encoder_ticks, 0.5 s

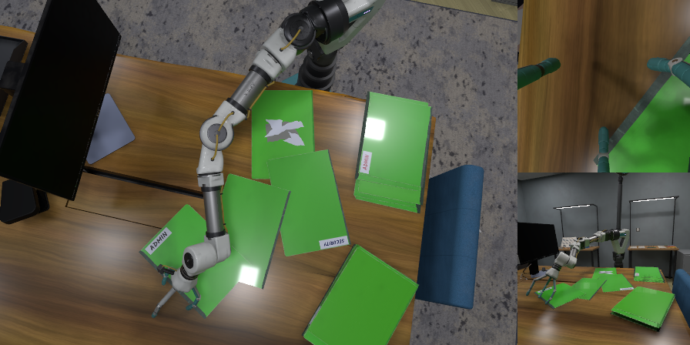R joints 76 71 -89 49 57 -49 -111, 557 -957 44, 21 -62 -76, -23 72 -65, 125, tips 0 -69 199, 60 35 199, -60 34 199. Torso joints 259. Base. Camera 610 -648 1418, -21 13 -97, 48 87 1
2917,2853,1040,2600,2695,1485,787,125,0,-69,199,60,35,199,-60,34,199,259,0,0,2048

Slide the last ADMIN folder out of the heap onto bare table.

2903,2845,1039,2588,2697,1500,792,125,0,-69,199,60,35,199,-60,34,199,259,0,0,2048
